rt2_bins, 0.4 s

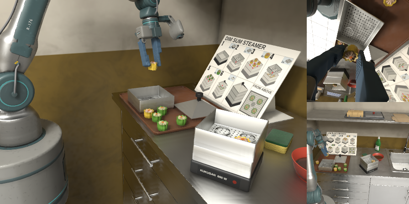R 560 22 184, 4 -31 -95, 99 12 0, 35. Camera 84 -932 446, 41 83 -37, 90 -43 2

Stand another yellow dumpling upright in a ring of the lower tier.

0 137 52 143 124 127 147 156
